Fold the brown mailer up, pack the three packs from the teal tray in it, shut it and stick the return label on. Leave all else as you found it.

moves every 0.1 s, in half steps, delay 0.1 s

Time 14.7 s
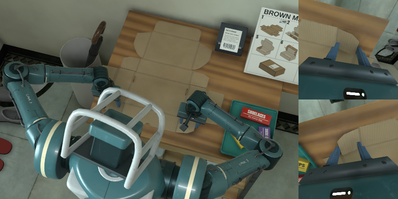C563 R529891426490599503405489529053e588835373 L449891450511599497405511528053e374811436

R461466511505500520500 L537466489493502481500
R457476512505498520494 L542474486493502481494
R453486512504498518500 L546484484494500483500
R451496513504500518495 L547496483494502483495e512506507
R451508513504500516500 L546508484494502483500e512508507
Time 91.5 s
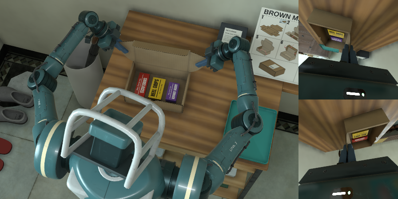C563 R538862478437576514477499403002e572826396 L465862495561577484523502597002e393831441

R495500485499550498500e556510441 L500498482500450500500
R490500480498564496500 L501498479500436500500
R486500480498570496500 L502500477500430500500e437498468
R485500483496572497500 L506498477498428501500
R482502487496572497500 L511498477499428503500
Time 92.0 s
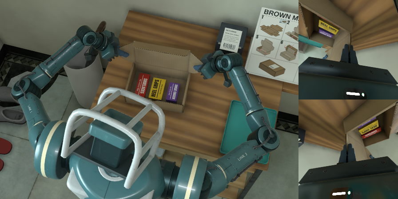C563 R536862475452577543433499426002e585829381 L465863491561577516474501596002e377834433

R480502487498570496500 L514498479499430503500
R478500491498570496500 L516500483498432501500
R476500496496570497500 L520502486498430501500
R475500499498570496500 L521500488500430500500
R475500499501566497500 L522498489503434501500
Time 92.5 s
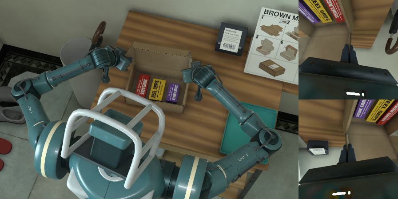C563 R531862471490578562401500485002e585829381 L468862486536578551418501558002e379836433

R478502495508554498500 L519502488508446498500
R480508492519540497500 L514508484517460494500
R483514484530522494500 L507514479530478489500
R488518479540508491500e503532479 L501518475539492488500
R490522476547498488500e510536466 L498522474546500489500
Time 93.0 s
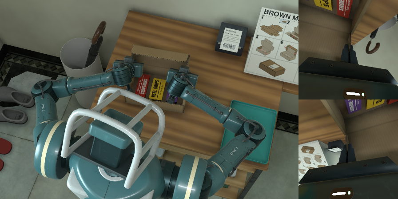C563 R527863469523567570405499532002e575836389 L471864482511567573401501515002e393843435

R490526476551496486500e507544461 L497528472550504489500
R491530478550494484500e501548462 L497532475550506489500
R493530481548494485500e497544466 L496532479548506489500
R495528485542494486500e494536474 L498530483543508492500
R495524489535492485500 L500526487536508496528
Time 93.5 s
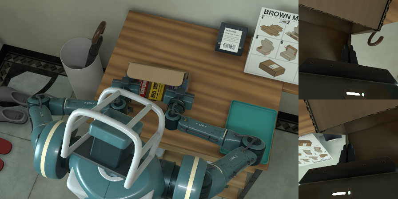C563 R526870463526526593404496528002e577847379 L470870476517526595402503517003e385853426

R496516496520494490500 L501518493521508501500
hold
L500504500501502502500
L498502501
hold
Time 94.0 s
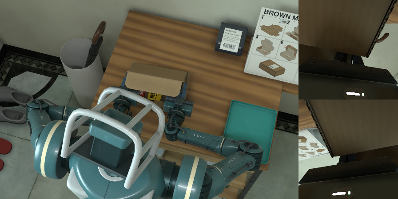C563 R525873462524509597403499524002e576851376 L470874474523509597403501523030e384856423

hold
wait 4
L499502503
hold
hold
hold
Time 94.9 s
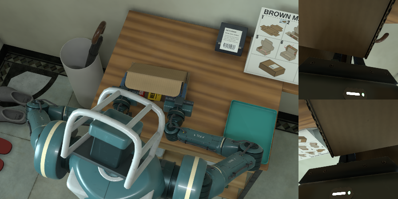C563 R525873462524509597403499524002e576850376 L469874474523509597403500523031e384856423

L493498472e494500496
L488496444e488504488
L484494432e485508483
L476494443497500504506
L441496485481504516500
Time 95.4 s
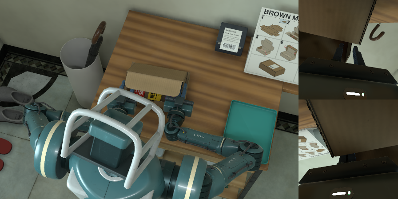C563 R525873462524509597403499524002e576850376 L467873463523509597403500523031e381856420

L407496528464508527506
L421486548460514531500
L440480554458516532500e433390509
L443474562461516533500e447394506
L445462556465518537500e461406502
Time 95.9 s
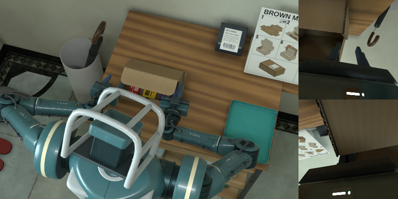C563 R521873462525510596403499525003e573852378 L454869468534547582411489543048e363837420

L461452544469526537509e478420504
L495444518469538537500
L504434509471546541500
L518432496471552546504
L530434485470556548500
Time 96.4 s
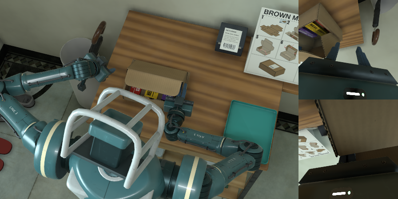C563 R525873462524509597403499524002e576850376 L448854476531579553437475574055e359816423

L556446472470556544500
L590464460474552537500
L610478452479548535503
L616482451479544535500e651462557
L617488453480542532500
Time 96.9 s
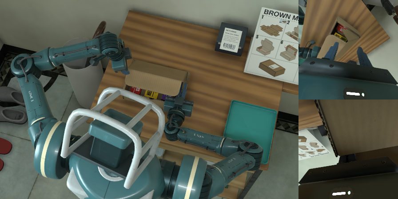C563 R525873462524509597403499524002e576850376 L470843466515597519490482598059e385807442

L618498455481538525500
L618514459484530517496
L619532466487522509500
L593544476490514503495
L544542489497506499500
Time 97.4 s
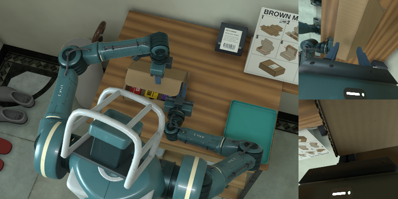C563 R525873462524509597403499524002e576851376 L502846455499600500521500598053e426803447

L507534496501502497493
L497524495
L498518496
L500516500
L499512503e499500503
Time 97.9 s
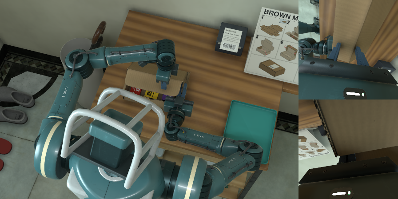C563 R525873462524509597403499524002e576851376 L504854454500600500523500597046e430807446

Le500496500
L501504502
hold
hold
hold
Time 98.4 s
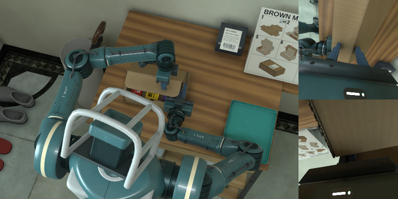C563 R525873462524509597403499525002e576851376 L504855454500600500523500597046e430807446

R500500500500500500528
hold
hold
hold
hold
hold
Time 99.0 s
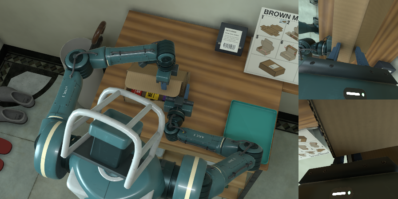C563 R525873462524509597403499525029e576851376 L504855454500600500523500597046e430807446

R500500496
R493498472
R487496446
R483492435e506508481
R492494439497498504494
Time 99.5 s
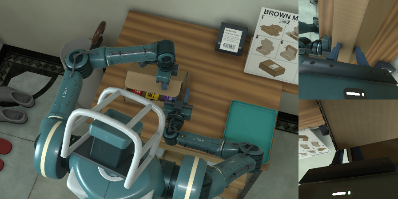C563 R523873456524509597403499524030e577852374 L504855454500600500523500597046e430807446

R533494459479484521500
R573498480461470539492
R584496494453466545500
R578496499452466544491e573370408 L498502501
R554498514460474536500e540404449
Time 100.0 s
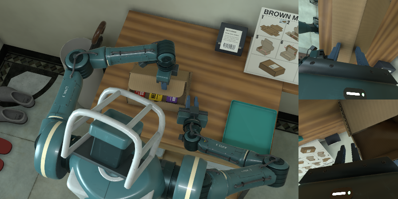C563 R534872446502535594402481509019e594835356 L505855454500600500523500597046e430807446

R533502531470484526500e514438497
R521506539474486520500
R519508538475486517500
R516508537475488517490
R510506529479490512500
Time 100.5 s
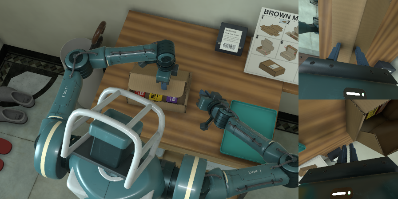C563 R544873453474558577409458501009e600816354 L504855454500600500523500597046e430807446

R508502521487494509500e490450538 Le501500502
R502506513488494508500e487450538 Le501500502
R493510508488492508500e479440548
R503504514489496505500e469424555
R517498525494502501500e482460531
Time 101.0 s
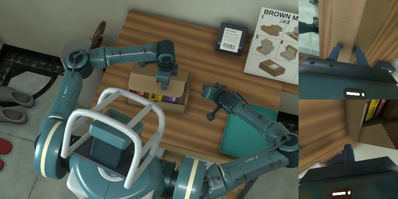C563 R544874458462564566414449500000e596801366 L504855454500600500523500597046e430807446

R514502524494502501500
R507506514490496507500
R506504513490494507500
R506504513490494507500
R503502514490496507500
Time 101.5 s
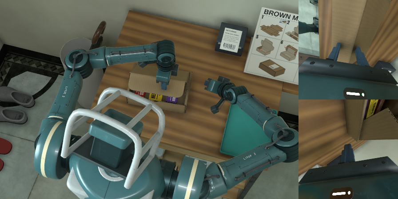C563 R547875464458568560416446503000e595804369 L504855454500600500523500597046e430807446

R503504514492496506500
R502504517492494506500
R493512535486492512500
R478522560477490516500
R468530571475488517500 L500502500500500500504
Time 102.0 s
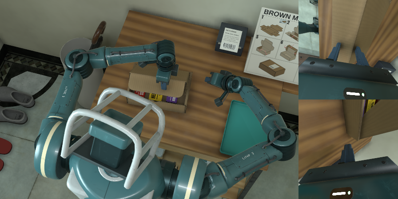C563 R548876470450570551420440504000e593812374 L504855454500600500523500597046e430807446

R457528566478488515500
R449524554480492514500 L501504502
R440522550483494511500 L500508504500500500503
R417524539483494506500 L501510506
R394522526486494503500 L501510506
